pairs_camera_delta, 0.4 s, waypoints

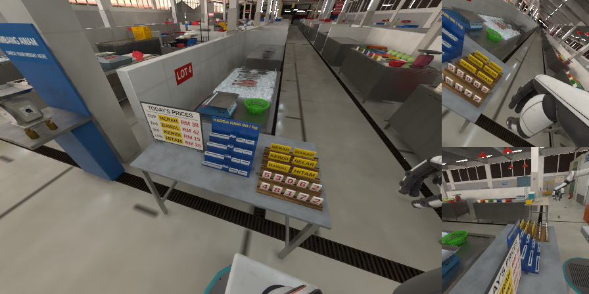R 578 147 438, 0 75 66, 34 -62 70, 20, tips 21 46 177, 33 87 178, 9 87 178, -14 57 94, -30 56 85. Base. Head 20 42. Camera 746, 0 -75 -66

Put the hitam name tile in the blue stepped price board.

position x=-1 y=+77 z=+69 grip=-1 thumb thumb_x=+0 thumb_y=+0 thumb_z=+0 index index_x=+0 index_y=+0 index_z=-1 middle middle_x=+0 middle_y=+0 middle_z=+0 ring ring_x=+0 ring_y=+0 ring_z=+0 little little_x=+0 little_y=+0 little_z=+0 | base forward=+0 left=+0 turn_left=+0.0 | head pan=-0.2 tilt=+0.0
